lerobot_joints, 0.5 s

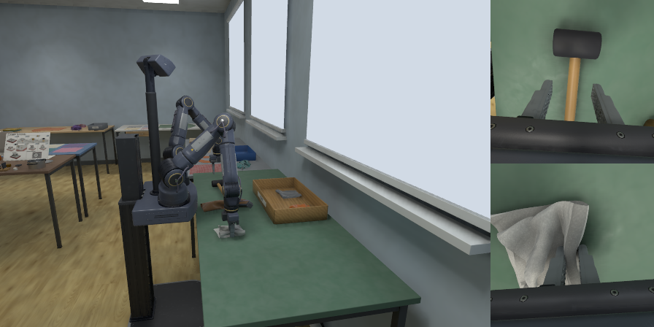R joints -19 53 -59 125 -111 -30 -91, 326 -316 15, 0 6 -100, 6 -100 -6, 15. L joints 38 16 11 119 -33 41 -87, 338 381 122, 0 0 -100, 99 11 0, 51. Torso joints 596. Base. Camera 144 -1588 688, 19 95 -25, 98 -19 0
{"right_j1.pos": -19.0, "right_j2.pos": 53.4, "right_j3.pos": -59.1, "right_j4.pos": 125.4, "right_j5.pos": -110.7, "right_j6.pos": -30.4, "right_j7.pos": -90.8, "right_grip.pos": 14, "left_j1.pos": 38.0, "left_j2.pos": 16.0, "left_j3.pos": 10.9, "left_j4.pos": 118.5, "left_j5.pos": -32.7, "left_j6.pos": 41.0, "left_j7.pos": -87.3, "left_grip.pos": 47, "t1.pos": 595.5, "forward.pos": 0.0, "left.pos": 0.0, "turn_left.pos": 0.0}

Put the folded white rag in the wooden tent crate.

{"right_j1.pos": -19.5, "right_j2.pos": 53.4, "right_j3.pos": -58.6, "right_j4.pos": 125.7, "right_j5.pos": -110.4, "right_j6.pos": -30.2, "right_j7.pos": -90.4, "right_grip.pos": 6, "left_j1.pos": 38.0, "left_j2.pos": 15.9, "left_j3.pos": 10.9, "left_j4.pos": 118.5, "left_j5.pos": -32.7, "left_j6.pos": 41.0, "left_j7.pos": -87.3, "left_grip.pos": 47, "t1.pos": 595.4, "forward.pos": 0.0, "left.pos": 0.1, "turn_left.pos": 0.0}
